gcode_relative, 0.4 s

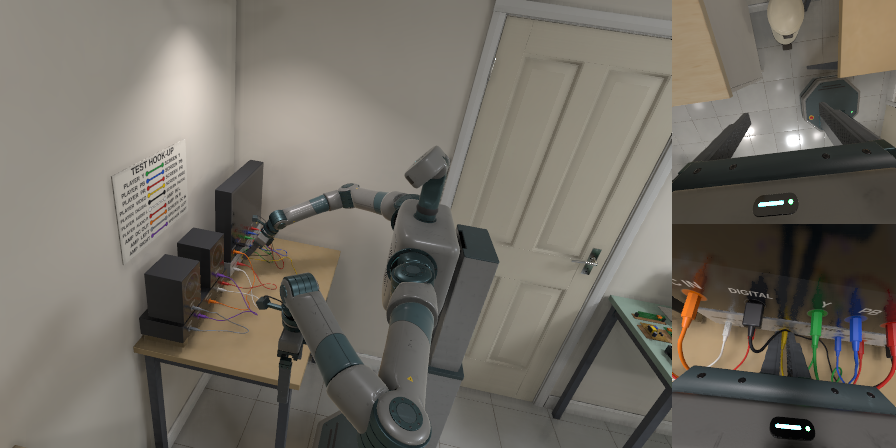R 745 -419 864, 54 0 -84, 0 -100 -1, 11. L 332 421 1116, 0 0 -100, 0 -100 0, 128. Base. Camera 209 1126 1918, 8 -88 -46, -98 -16 13

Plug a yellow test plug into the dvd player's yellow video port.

T1 G91 G1 X-5.7 Y0.7 Z-0.6 A-0.3 B0.4 C0.0 S0.0
T2 G91 G1 X0.8 Y-0.1 Z-0.2
